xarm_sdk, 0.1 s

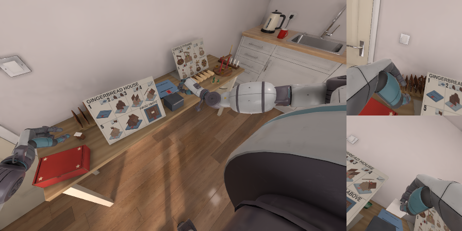R 661 -489 985, 76 6 -65, 65 4 76, 0, tips 22 52 154, 30 68 155, 5 66 154. L 677 175 1028, 41 -65 -64, -90 -39 -19, 14, tips 21 -34 153, 23 -82 155, 9 -55 93. Base. Camera 136 -47 1507, 53 -38 -76, -58 -81 0
right.set_servo_cartesian([660.6, -489.1, 985.0, 130.6, -0.4, 93.9])
right.set_gripper_position(0)
right.move_thumb(21.9, 52.0, 153.5)
right.move_index(29.9, 68.3, 154.5)
right.move_middle(5.4, 66.3, 154.3)
left.set_servo_cartesian([677.3, 175.3, 1028.2, -163.7, -48.0, -79.1])
left.set_gripper_position(100)
left.move_thumb(21.3, -34.1, 153.4)
left.move_index(23.3, -82.3, 155.0)
left.move_middle(8.7, -54.5, 93.2)
base.move(0.0, 0.0, 0.0)

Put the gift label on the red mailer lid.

right.set_servo_cartesian([660.3, -487.8, 985.7, 130.6, -0.3, 93.9])
right.move_thumb(21.2, 59.1, 151.3)
right.move_index(29.6, 62.5, 152.5)
right.move_middle(5.8, 62.8, 152.5)
left.set_servo_cartesian([677.1, 176.6, 1028.2, -163.7, -48.1, -79.1])
left.set_gripper_position(96)
left.move_thumb(21.4, -34.1, 153.5)
left.move_index(23.4, -81.5, 154.4)
left.move_middle(8.7, -54.6, 93.3)
base.move(-0.8, 11.4, -0.3)
